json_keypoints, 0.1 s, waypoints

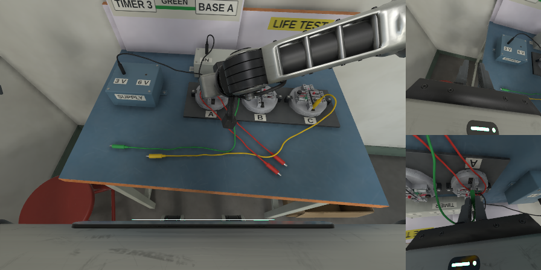R 460 -34 90, 60 16 -78, -27 96 -1, 10. L 352 420 199, 75 0 -67, -4 -100 -4, 22. Base. Head 0 60. Camera 106 0 452, 50 0 -87, 0 -100 0
{"right": {"points": [388.1, -53.3, 183.7, 464.1, -47.8, 89.8, 456.1, -19.3, 89.7]}, "left": {"points": [262.2, 419.5, 279.3, 350.8, 398.6, 198.4, 352.4, 440.8, 200.2]}, "base": [0.0, 0.0, 0.000], "head": [0.001, 1.052]}

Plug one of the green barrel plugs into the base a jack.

{"right": {"points": [385.9, -53.2, 164.8, 460.7, -43.3, 70.9, 455.3, -24.0, 70.8]}, "left": {"points": [262.0, 420.0, 279.3, 350.4, 398.5, 198.2, 352.2, 440.7, 200.0]}, "base": [0.1, 0.2, 0.000], "head": [-0.001, 1.050]}
